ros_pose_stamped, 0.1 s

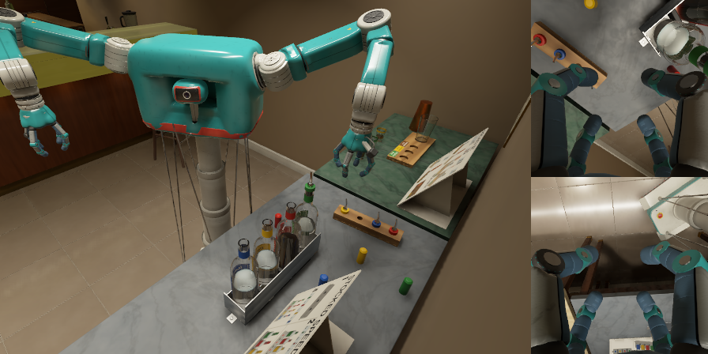R 368 -339 355, 0 1 -100, -18 98 1, 56, tips 0 -35 123, 34 0 123, 0 35 123, -35 0 123. L 237 544 331, -1 -2 -100, 90 -43 0, 58, tips 0 35 123, 35 0 123, 0 -36 123, -36 0 123. Base. Camera 985 440 814, -79 -16 -59, -21 98 2
right_pose: {position: {x: 0.3684, y: -0.3391, z: 0.3547}, orientation: {x: 0.092, y: -0.996, z: -0.004, w: 0.001}}
right_gripper: {position: 0.0564}
right_thumb: {thumb_x: 0.0000, thumb_y: -0.0349, thumb_z: 0.1234}
right_index: {index_x: 0.0345, index_y: 0.0000, index_z: 0.1226}
right_middle: {middle_x: 0.0000, middle_y: 0.0348, middle_z: 0.1233}
right_ring: {ring_x: -0.0346, ring_y: 0.0000, ring_z: 0.1233}
left_pose: {position: {x: 0.2368, y: 0.5441, z: 0.3310}, orientation: {x: 0.846, y: 0.533, z: -0.009, w: 0.005}}
left_gripper: {position: 0.0577}
left_thumb: {thumb_x: 0.0000, thumb_y: 0.0355, thumb_z: 0.1228}
left_index: {index_x: 0.0352, index_y: 0.0000, index_z: 0.1232}
left_middle: {middle_x: 0.0000, middle_y: -0.0356, middle_z: 0.1232}
left_ring: {ring_x: -0.0357, ring_y: 0.0000, ring_z: 0.1230}
base: {forward: 0.0000, left: 0.0000, turn_left: 0.000}

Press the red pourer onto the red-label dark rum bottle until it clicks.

right_pose: {position: {x: 0.3690, y: -0.3392, z: 0.3545}, orientation: {x: 0.092, y: -0.996, z: -0.004, w: 0.001}}
right_gripper: {position: 0.0565}
right_thumb: {thumb_x: 0.0000, thumb_y: -0.0352, thumb_z: 0.1233}
right_index: {index_x: 0.0347, index_y: 0.0000, index_z: 0.1226}
right_middle: {middle_x: 0.0000, middle_y: 0.0348, middle_z: 0.1235}
right_ring: {ring_x: -0.0345, ring_y: 0.0000, ring_z: 0.1234}
left_pose: {position: {x: 0.2174, y: 0.5943, z: 0.2919}, orientation: {x: 0.887, y: 0.461, z: -0.005, w: 0.000}}
left_thumb: {thumb_x: 0.0000, thumb_y: 0.0350, thumb_z: 0.1228}
left_index: {index_x: 0.0350, index_y: 0.0000, index_z: 0.1233}
left_middle: {middle_x: 0.0000, middle_y: -0.0358, middle_z: 0.1232}
left_ring: {ring_x: -0.0359, ring_y: 0.0000, ring_z: 0.1229}
base: {forward: 0.0002, left: 0.0000, turn_left: 0.000}
